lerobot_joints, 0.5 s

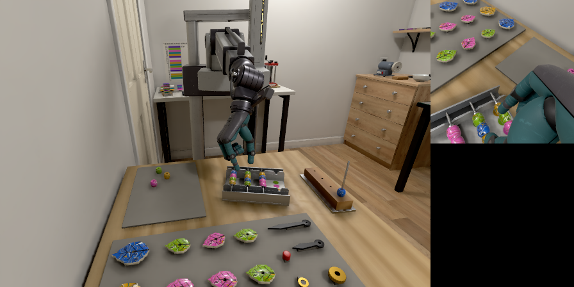R joints -6 79 80 -21 -52 84, 711 43 81, 23 35 -91, 50 -84 -19, 13, tips 15 25 122, 15 70 123, 7 36 86, -9 31 78, -18 32 70. Torso joints 683. Camera 1247 -14 372, -92 -3 -40, -2 100 -2
{"j1.pos": -6.3, "j2.pos": 79.2, "j3.pos": 79.8, "j4.pos": -20.8, "j5.pos": -52.4, "j6.pos": 83.6, "grip.pos": 13, "thumb_x.pos": 14.6, "thumb_y.pos": 25.4, "thumb_z.pos": 122.3, "index_x.pos": 15.0, "index_y.pos": 69.9, "index_z.pos": 123.0, "middle_x.pos": 6.6, "middle_y.pos": 35.8, "middle_z.pos": 86.4, "ring_x.pos": -8.5, "ring_y.pos": 31.3, "ring_z.pos": 78.0, "little_x.pos": -18.1, "little_y.pos": 32.0, "little_z.pos": 70.2, "t1.pos": 683.0}

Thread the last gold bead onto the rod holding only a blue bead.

{"j1.pos": 8.1, "j2.pos": 75.9, "j3.pos": 39.1, "j4.pos": -9.4, "j5.pos": -38.8, "j6.pos": 58.3, "grip.pos": 13, "thumb_x.pos": 14.8, "thumb_y.pos": 24.8, "thumb_z.pos": 122.2, "index_x.pos": 15.0, "index_y.pos": 69.9, "index_z.pos": 123.0, "middle_x.pos": 5.9, "middle_y.pos": 35.5, "middle_z.pos": 86.0, "ring_x.pos": -8.3, "ring_y.pos": 31.0, "ring_z.pos": 76.8, "little_x.pos": -18.2, "little_y.pos": 32.3, "little_z.pos": 70.8, "t1.pos": 683.0}
